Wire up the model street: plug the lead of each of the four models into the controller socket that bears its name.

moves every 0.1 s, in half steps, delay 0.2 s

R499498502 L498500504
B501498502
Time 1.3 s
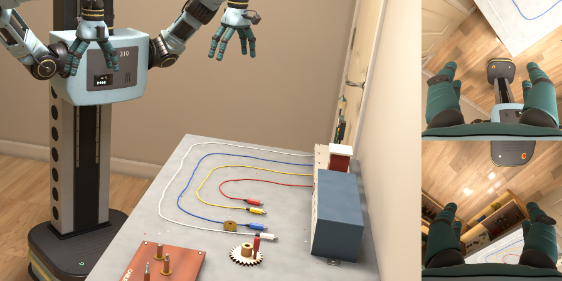C521 R425597626500600500577500564112t519434631i519566631m481566631r481434631e351559636 L523583650500600500423500436112t519566631i519434631m481434631r481566631e498560716

B502493509
R499500502 B504486518
B506478527
B509471536
B511464544
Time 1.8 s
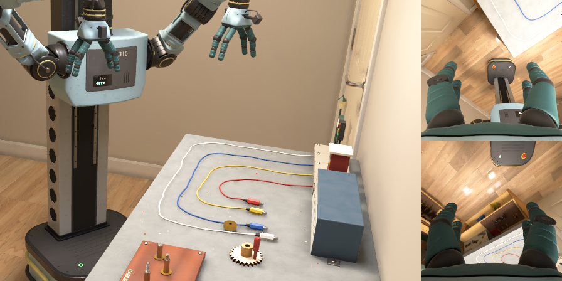C521 R427597624500600500575500566112t519434631i519566631m481566631r481434631e352559632 L524583652500600500425500434112t519566631i519434631m481434631r481566631e497560715

B513458552
B515452559
B518448566
B520443572
B521439576
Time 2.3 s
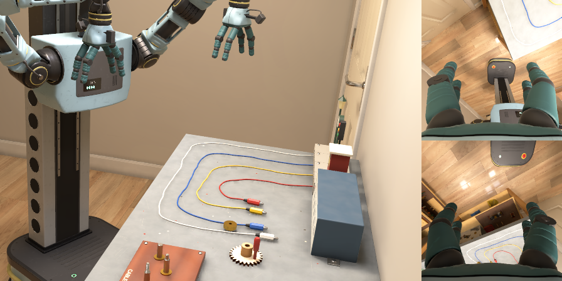C521 R434597610500600500562500579112t519434631i519566631m481566631r481434631e358559607 L524583654500600500438500421112t519566631i519434631m481434631r481566631e488560713

L500500500 B522436580
B523434583
B524433586
B525432587
B525432586
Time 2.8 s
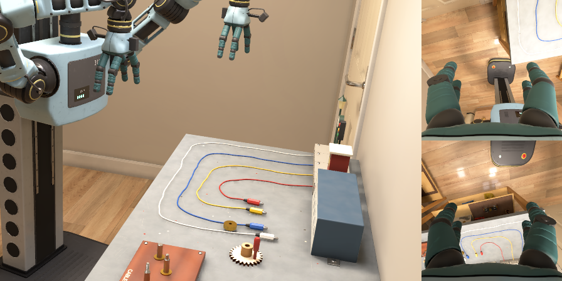C521 R452597589500600500534500594112t519434631i519566631m481566631r481434631e384559560 L525583659500600500466500406112t519566631i519434631m481434631r481566631e471560703

B524432585
B523434583
B522436581
B521439576
B520443572
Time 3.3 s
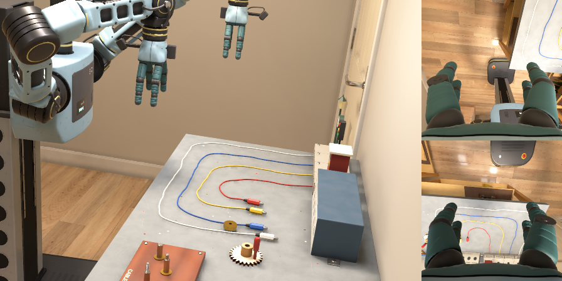C521 R476597576500600500504500600112t519434631i519566631m481566631r481434631e419559527 L524583664500600500495500400112t519566631i519434631m481434631r481566631e459560690

B518448566
B516453559
B513458552
B511464545
B509471536
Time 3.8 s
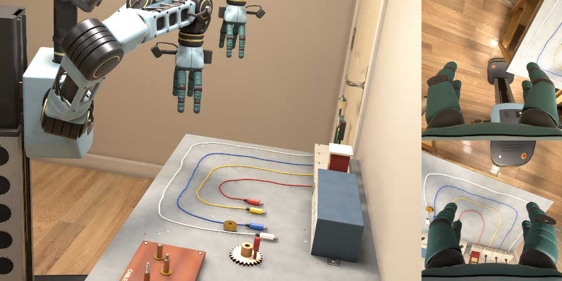C521 R494597571500600500483500599112t519434631i519566631m481566631r481434631e446559513 L523583668500600500517500401112t519566631i519434631m481434631r481566631e454560680

B507478527
B504486518
B502493510
hold
hold
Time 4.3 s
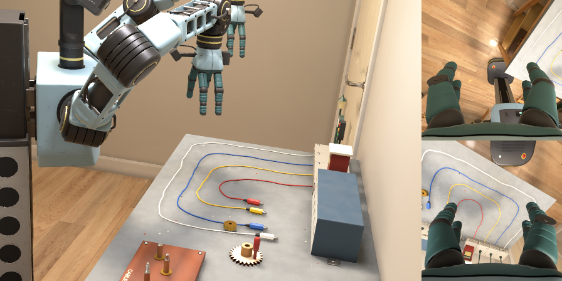C521 R504597570500600500473500596112t519434631i519566631m481566631r481434631e464559507 L522583669500600500527500404112t519566631i519434631m481434631r481566631e452560673

hold
hold
hold
R497494501 L497494501e503498499
R497482501e502484501 L496482500e503486499
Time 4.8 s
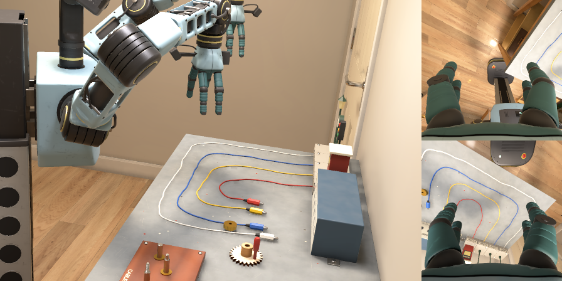C521 R504597570500600500473500596112t519434631i519566631m481566631r481434631e465559506 L521583669500600500527500404112t519566631i519434631m481434631r481566631e452560673

R497466501e502466501 L496466500e503470499
R497450501e501452503 L496450500e504458495
R497434501e500444504 L497436501e511454490
R497432501e500440504 L497432501e512452488
R497434501e501440503 L497436501e508450493
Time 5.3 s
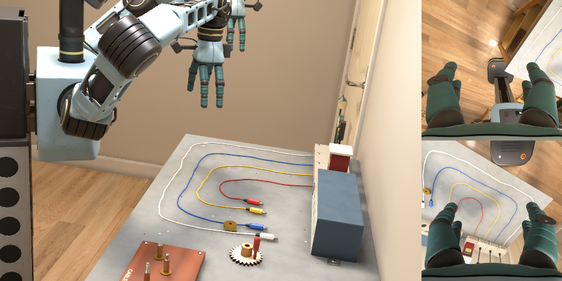C521 R504592570500600500473500596112t519434631i519566631m481566631r481434631e465555506 L521578669500600500527500404112t519566631i519434631m481434631r481566631e452556673

R497442501e501442503 L497440501e504446497
R497444501e502442501 L497444501e502444501
R497442501e502442501 L496442500e502444501
R497442501e502442501 L496442500e503444499
R497440501e502442501 L496442500e504446497
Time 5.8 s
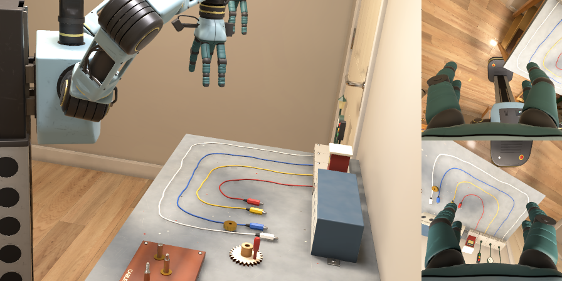C521 R504578570500600500473500596112t519434631i519566631m481566631r481434631e465541507 L521564669500600500527500404112t519566631i519434631m481434631r481566631e453543672

R497444501e502444501 L497444501e503446499
R498448499e503444499 L497448501e501444503
R498456499e504448497 L497458501e495440511
Re504462497 L497472501e494456508
R497484501 Le497476505
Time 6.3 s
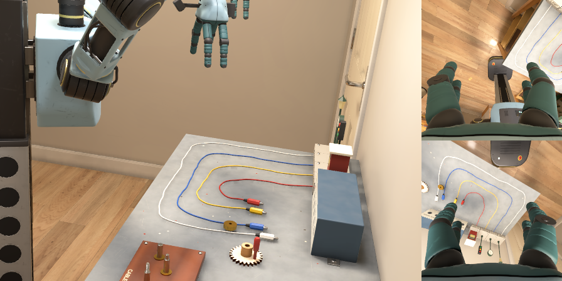C521 R504567570500600500473500596112t519434631i519566631m481566631r481434631e465530507 L521554669500600500527500404112t519566631i519434631m481434631r481566631e452532672

L496494500
R497496501
hold
hold
hold
hold
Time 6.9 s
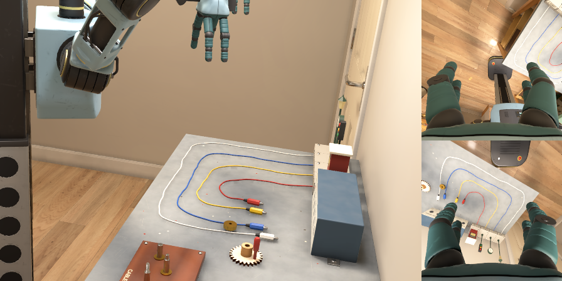C521 R504566570500600500473500596112t519434631i519566631m481566631r481434631e465527506 L521552669500600500527500404112t519566631i519434631m481434631r481566631e452528673

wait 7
R503508493500504500500t500508500i500492500m500492500r500508500
R509520485500508500500t500512500i500488500m500488500r500512500
R518538471501514498500t500511500
R526554459501518498500t500511499i500489499m500489499r500511499
R532574446499522497500t500511500i500489500m500489500r500511500
R535590439499522497500t500511495i500489497m500489497r500511497
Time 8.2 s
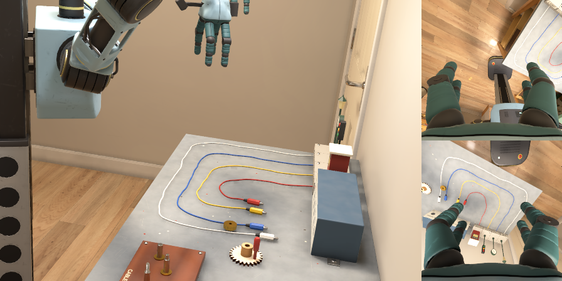C521 R506569568500600500477500597093t519446631i519555631m481555631r481445631e465529505 L521552670500600500527500404112t519566631i519434631m481434631r481566631e452528673

R536600437499522497500t500513488i500488490m500488490r500512490
R534606436499522497500t500517482i500486485m500486485r500514485
R533608438499522497500t500514484i500485483m500485483r500515483
R531612442499522497500t500510489i500488487m500488487r500512487
R531612444500522496500t500508494i500490490m500490490r500510490
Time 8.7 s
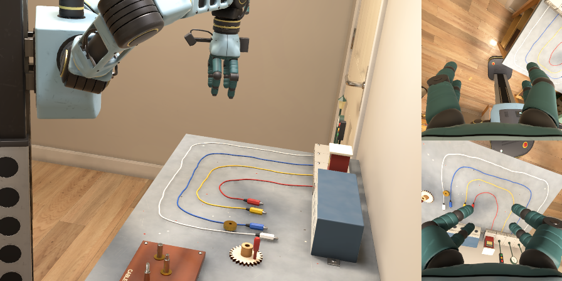C521 R514590554501600500494500600048t519470615i519534619m481534619r481466619e466541494 L521552669500600500527500404112t519566631i519434631m481434631r481566631e452528673

R530614445500522496500t500503497i500491494m500491494r500509494
R529614447500524496500t500503499i500496497m500496497r500504497
R530614450497524496500t500503500i500497499m500497499r500503499
R531610457497524496500t500502500i500498499m500498499r500502499
R533602462497522496500t500505497i500491496m500491496r500509496
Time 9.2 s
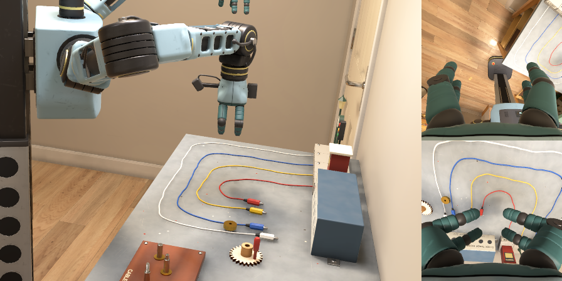C521 R521613543503600500509499600030t519477609i519523609m481523609r481477609e467554487 L521552669500600500527500404112t519566631i519434631m481434631r481566631e452528673

R533588471497522496500t500503498i500496498m500496498r500504498
R532572478499522497500t500506497i500492496m500492496r500508496
R527554484499520497500t500498502i500503502m500503502r500497502
R520538490500516496500
R511522494
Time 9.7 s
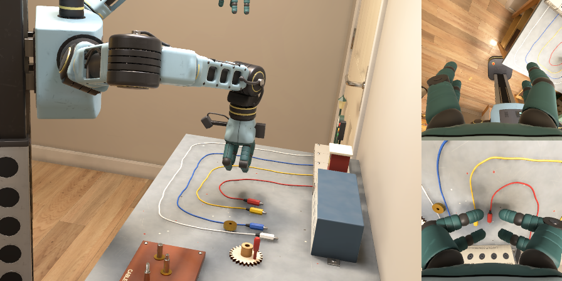C521 R527629538504600499523500597018t519482607i519517606m481517606r481483606e469557487 L521552669500600500527500404112t519566631i519434631m481434631r481566631e451528673

R506510496499506497500
hold
hold
hold
hold
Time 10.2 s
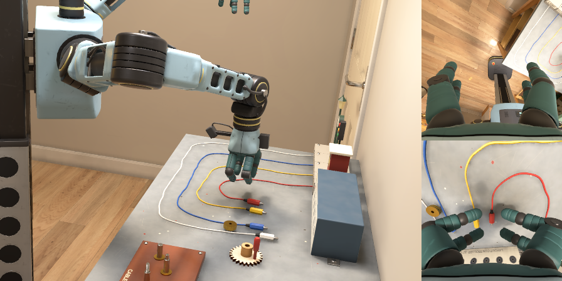C521 R529633536505600498529500596026t519479609i519521609m481521609r481479609e471557488 L521552669500600500527500404112t519566631i519434631m481434631r481566631e451528673

hold
hold
R495496502
hold
R495496502
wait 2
R497510501501500503500t500501500
R499526502502500505500t500503498i500496498m500496498r500504498
R499544502503500508500t500501500i500499500m500499500r500501500
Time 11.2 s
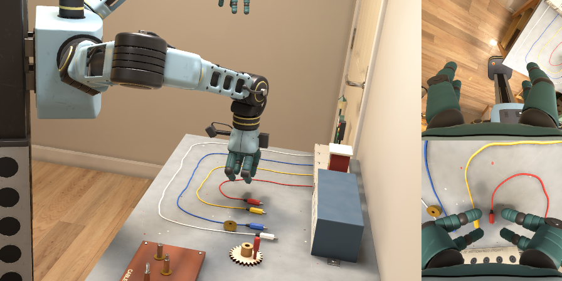C521 R529633536505600498529500596026t519479609i519521609m481521609r481479609e471557488 L521552669500600500527500404112t519566631i519434631m481434631r481566631e451528673

R499556502502500510500t500503498i500494497m500494497r500506497
R498556499504500511500t500500501i500500501m500500501r500500501
R497550501505500509500
R498540499
R497532501
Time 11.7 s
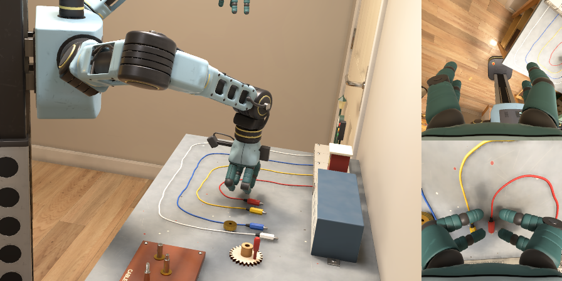C521 R529641537499600500529500596019t519482608i519517607m481517607r481483607e475557491 L521552669500600500527500404112t519566631i519434631m481434631r481566631e451528673

R500520500
R503512499
R507504499
R510504498
hold
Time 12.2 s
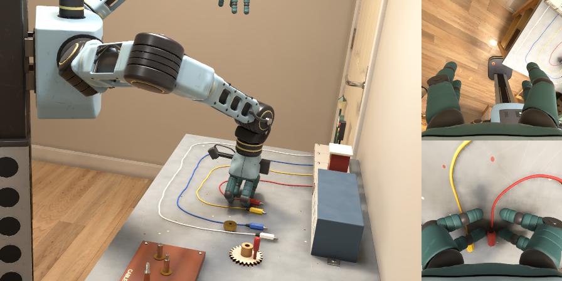C521 R530648536497600501529499596022t519481609i519519609m481519609r481482609e478558492 L521552669500600500527500404112t519566631i519434631m481434631r481566631e451528673

R505502498m500501501r500499501
R501502498
R501502498499500502500t500505500i500495500m500496501r500504501
hold
R498502499t500505500i500495500m500496501r500504501
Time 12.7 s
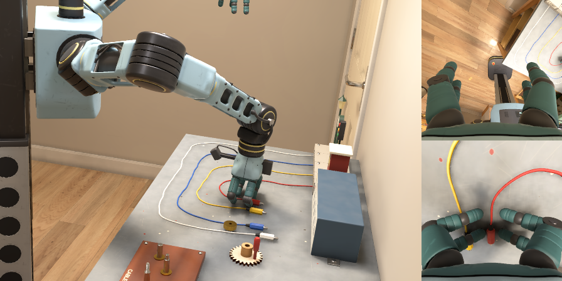C521 R531648536497600501529499596022t519481609i519519609m481518608r481482608e479558493 L521552669500600500527500404112t519566631i519434631m481434631r481566631e452529673

Rt500505500i500495500m500496501r500504501 L497500501
Rt500505500i500495500m500496501r500504501
Rt500505500i500495500m500501501r500499501
Rt500505500i500495500
Rt500505500i500495500
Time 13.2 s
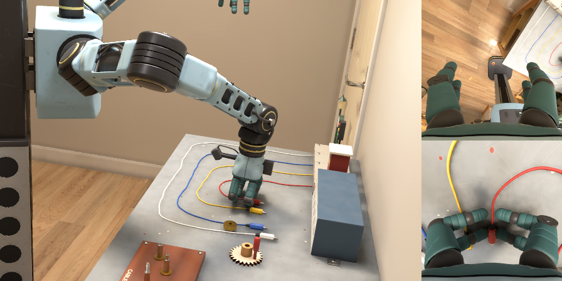C521 R531648536497600501529500596007t519488609i519512609m481513608r481487608e479558493 L521552669500600500527500404112t519566631i519434631m481434631r481566631e452528673

Rt500505500i500495500
Rt500505500i500495500
Rt500505500i500495500
Rt500501499i500499499m500500501
Rt500506495i500491493m500491495r500509495
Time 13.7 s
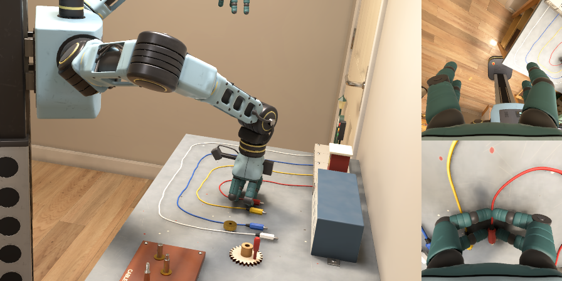C521 R531648536497600501529500596000t519494610i519507610m481514608r481486608e479558493 L521552669500600500527500404112t519566631i519434631m481434631r481566631e452528673

Rt500511490i500483485m500484488r500516488
Rt500514486i500479479m500481483r500520483
Rt500513487i500480480m500482484r500518484
Ri500480481m500483485
Rt500513488r500517485
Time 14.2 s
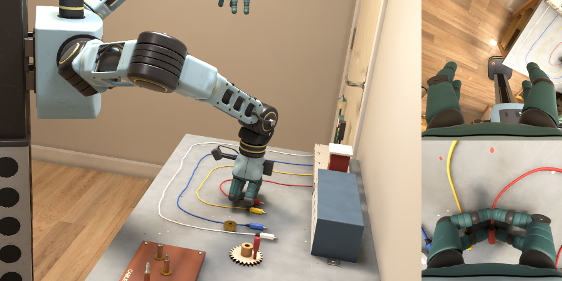C521 R531648536496600501529500596000t519495609i519506609m481511607r481489607e479558494 L521552669500600500527500404112t519566631i519434631m481434631r481566631e452528673

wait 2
R498494499
R499486497
R505470494
R515458487500498500500
R533452476500494500500
R553454463500492500500
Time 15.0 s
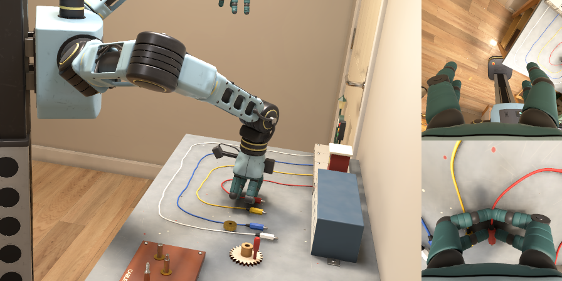C521 R532646535496600501529500596000t519495609i519506609m481511607r481489607e478558493 L521552669500600500527500404112t519566631i519434631m481434631r481566631e451528673

R566464453500492500500
R574478451498490499500
R570490458499490497500
R564498468499490497500
R548502478499492497500
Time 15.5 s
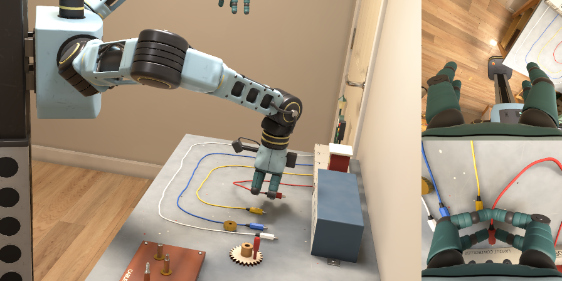C521 R543639527496600501524500597000t519495609i519506609m481511607r481489607e480557495 L521552669500600500527500404112t519566631i519434631m481434631r481566631e451528673

R535502487
R520502494498496499500
hold
R503498499
R500498500
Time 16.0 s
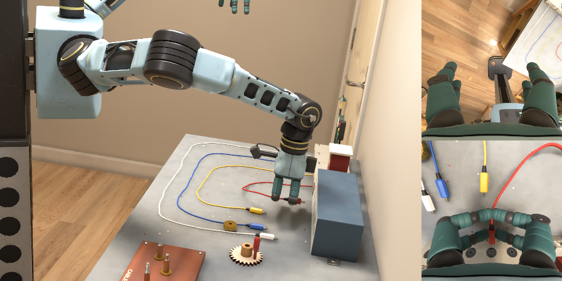C521 R552639524496600501519500598000t519495609i519506609m481511607r481489607e486557500 L521552669500600500527500404112t519566631i519434631m481434631r481566631e451528673

hold
hold
R506498496
R514498493501502498500
R521498492
R522498495
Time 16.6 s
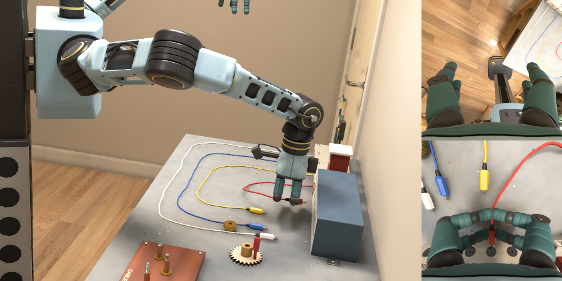C521 R553639523496600501519500598000t519495609i519506609m481511607r481489607e486557500 L521552669500600500527500404112t519566631i519434631m481434631r481566631e451528673

R521498497
R517498497
R514498498
R514498498
R517498497
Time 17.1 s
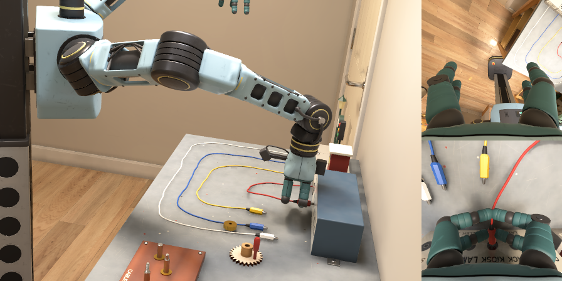C521 R557639522497600501520500598000t519495609i519506609m481511607r481489607e489559503 L521552669500600500527500404112t519566631i519434631m481434631r481566631e451528673

R521498497
hold
hold
hold
hold
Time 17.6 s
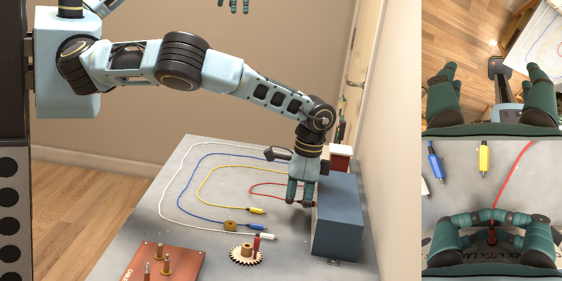C521 R559639522497600501520500598000t519495609i519506609m481511607r481489607e490559505 L521552670500600500527500404112t519566631i519434631m481434631r481566631e452529673

hold
R501498498
R494498499
R491498500
hold
hold
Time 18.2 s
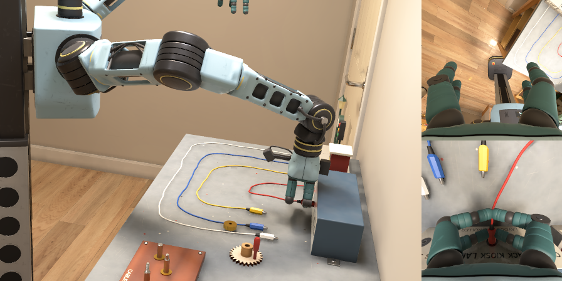C521 R559639522498600501520500598000t519495609i519506609m481511607r481489607e490559505 L521552670500600500527500404112t519566631i519434631m481434631r481566631e452529673

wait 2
R497498501i500481482
Rt500507492i500487488m500487490r500512490
R498498499t500496497i500500496m500497497r500503497
Rt500488500i500510500m500505501r500495501
Rt500488501i500512501m500506502r500494502
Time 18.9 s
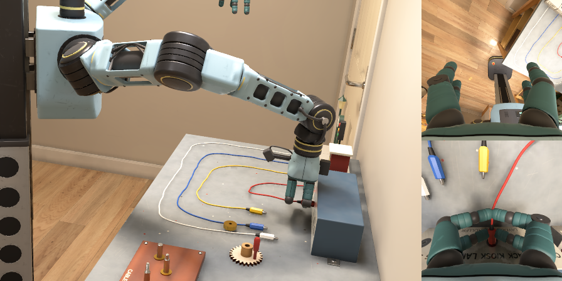C521 R559639522497600501520500598000t519495609i519506609m481511607r481489607e490559504 L522552669500600500527500404112t519566631i519434631m481434631r481566631e451528673

Ri500511502m500506502r500494502
hold
Rt500499500m500501500r500499500
R495490502t500498500i500502500m500501500r500498500
R488478501m500501500
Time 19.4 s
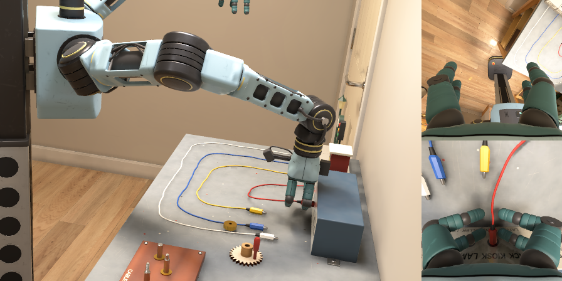C521 R559639521497600501520500598018t519483609i519517609m481518609r481483609e490559504 L521552669500600500527500404112t519566631i519434631m481434631r481566631e451528673

R472464494t500499500
R449454485
R420458472500498500500
R395468460
R381484453499496502500
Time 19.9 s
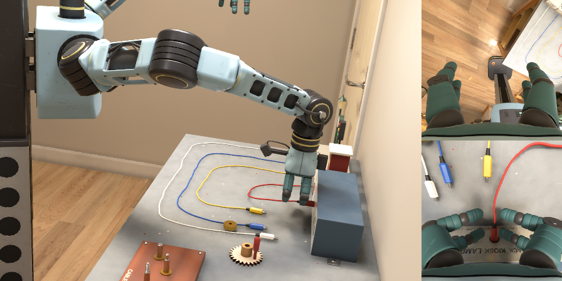C521 R556635521497600501520500598022t519481609i519519609m481519609r481481609e486557501 L522552669500600500527500404112t519566631i519434631m481434631r481566631e451528673

R377500452499494502500
R391518458501494503500
R413532468501494503500
R442538477499494502500
R470536484
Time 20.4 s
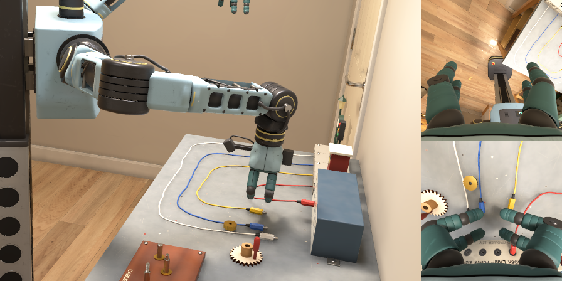C521 R533632510498600501517499599022t519481609i519519609m481519609r481481609e462580480 L521552669500600500527500404112t519566631i519434631m481434631r481566631e452529673

R488528488
hold
R499508497
R498502499
hold
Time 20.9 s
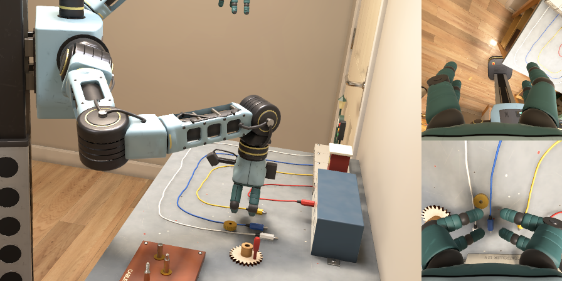C521 R529638508497600501515500599022t519481609i519519609m481519609r481481609e458591481 L521552670500600500527500404112t519566631i519434631m481434631r481566631e451528673

hold
R509506500500498500500
R520516496
R520526494e528422497
R517532492500500500500e530406503
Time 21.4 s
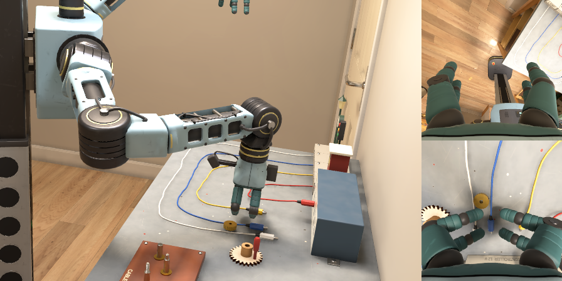C521 R529639507497600501514500599022t519481609i519519609m481519609r481481609e459590481 L521552669500600500527500404112t519566631i519434631m481434631r481566631e451528673

R509530495 Le504504497
R503526499e520448509
R493518501e504494502 Le506508496
R488512503e492528498 Le506506496
R485512504
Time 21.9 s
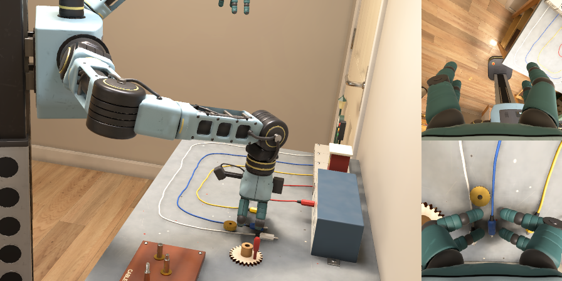C521 R532645506496600500514500599022t519481609i519519609m481519609r481481609e463577481 L521552669500600500527500404112t519566631i519434631m481434631r481566631e451528673

R483514503
hold
hold
hold
Rt500505500i500495500m500496501r500504501
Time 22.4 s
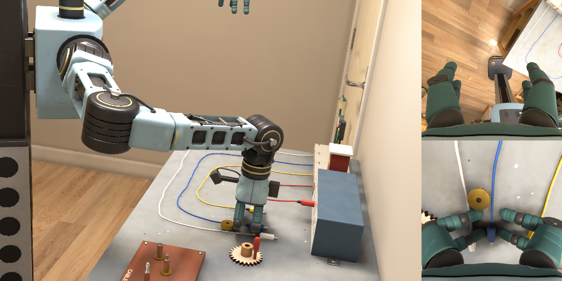C521 R531648507497600501514500599022t519481609i519519609m481518608r481481608e461583480 L521552669500600500527500404112t519566631i519434631m481434631r481566631e452529673

hold
Rt500505500m500496501r500504501
Rt500505500i500495500m500496501r500504501
Rt500505500i500495500m500496501r500504501
Rt500505500i500495500m500496501r500504501
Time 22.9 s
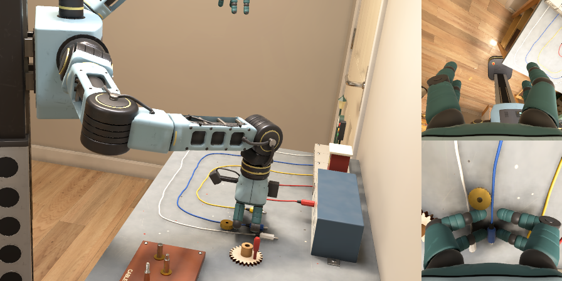C521 R531648507497600501514500599011t519487609i519514609m481514608r481486608e461584480 L521552669500600500527500404112t519566631i519434631m481434631r481566631e452529673

Rt500505500i500495500m500501501r500499501
Rt500505500i500495500
Rt500505500i500495500
Rt500501499i500499499m500498500r500502500
Rt500506495i500491493m500490494r500510494
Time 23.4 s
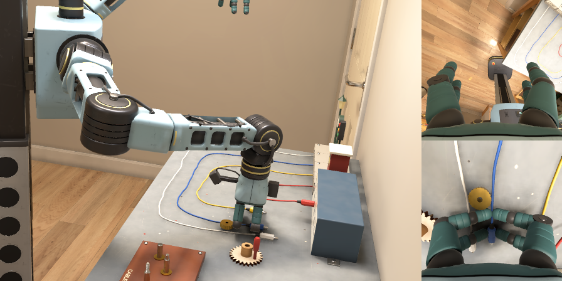C521 R531648507497600501514500599000t519494609i519508609m481513608r481487608e461584480 L521552669500600500527500404112t519566631i519434631m481434631r481566631e452529673

Rt500510490i500484485m500483487r500517487
Rt500512488i500481482m500480483r500520483
Rr500519484
Rt500511490i500483483
Rm500482484
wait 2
R496492500
R495482502
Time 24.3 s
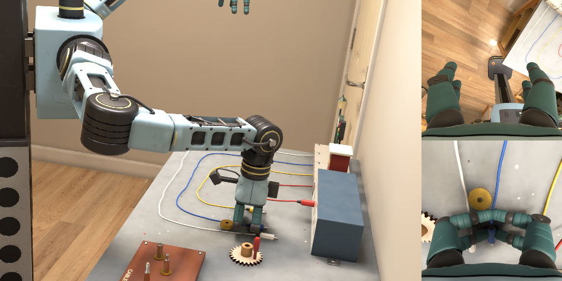C521 R531648507497600501514500599000t519495607i519506608m481511607r481489607e461584480 L521552669500600500527500404112t519566631i519434631m481434631r481566631e452529673

R499464506
R503446517
R514430535500502500500e536402512
R525424556
R538434579500504500500
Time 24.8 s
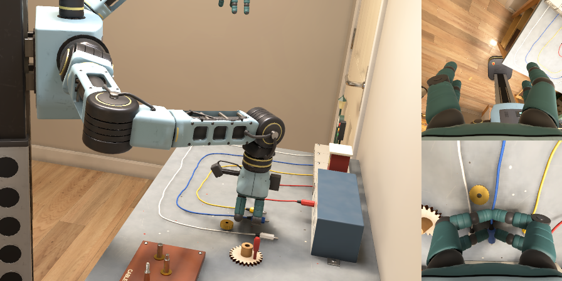C521 R531643508497600501514500599000t519495607i519506608m481511607r481489607e461583480 L521552669500600500527500404112t519566631i519434631m481434631r481566631e452529673

R550448601
R559470616
R565490621502502501500
R567508617
R566522606503504499500
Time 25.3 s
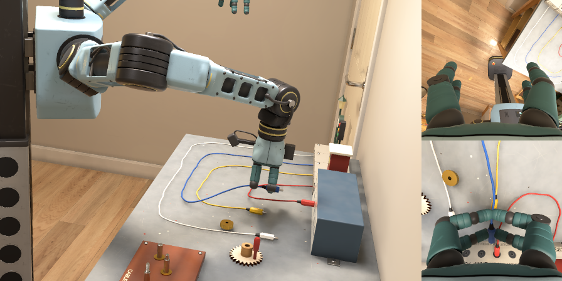C521 R540632524496600500516501599000t519495607i519506608m481511607r481489607e474558490 L521552669500600500527500404112t519566631i519434631m481434631r481566631e452529673

R560530583
R554534558
R546530535
R534524518501502498500
R521516507501502498500
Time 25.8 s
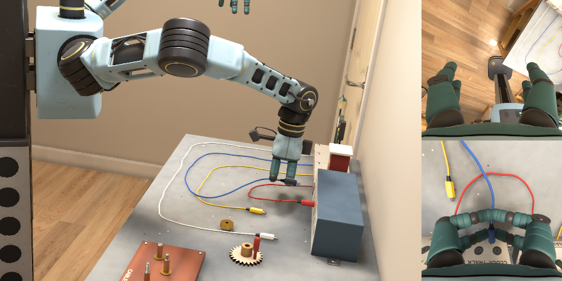C521 R553637541495600500518501598000t519495607i519506608m481511607r481489607e490553508 L521552669500600500527500404112t519566631i519434631m481434631r481566631e451528673

R510508502
R504502500
hold
hold
hold
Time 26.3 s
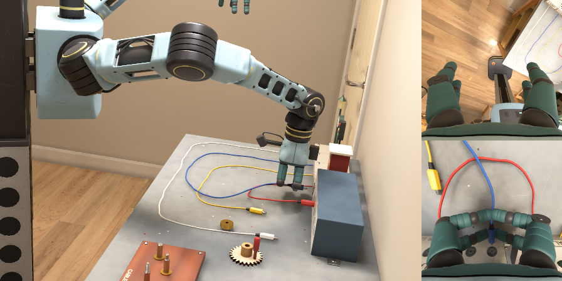C521 R557639543496600501519500598000t519495607i519506608m481511607r481489607e494556512 L521552669500600500527500404112t519566631i519434631m481434631r481566631e451528673

hold
R506498501499500497500
R513496500500500496500
R521496499
R521498497498502495500
R520498496
R517498497
